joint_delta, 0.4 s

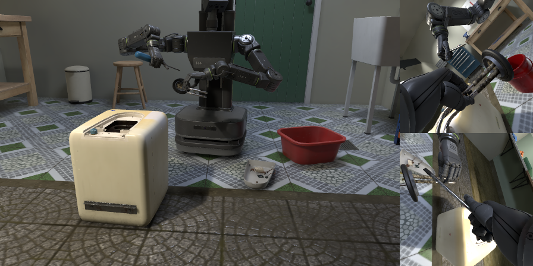R joints 83 59 -67 118 80 -79 2, 488 -202 570, 8 -26 -96, 63 76 -16, 0, tips 53 82 66, 19 38 46, 5 26 54, -9 24 52, -24 36 63. L joints 46 36 -56 115 73 -39 -19, 459 -43 486, 20 -49 -85, -18 83 -53, 2, tips 12 -29 104, 17 -44 105, 3 -43 105, -11 -40 102, -24 -46 92. Torso joints 227. Base. Camera 2003 393 779, -92 -22 -31, -23 97 0

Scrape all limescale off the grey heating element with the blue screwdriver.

R499499499498499501499500t501499501i500503500m500502495r499502497l500500497 L501499500497504499499498t501458473i499518491m502517489r501501500l502504499 B437503593
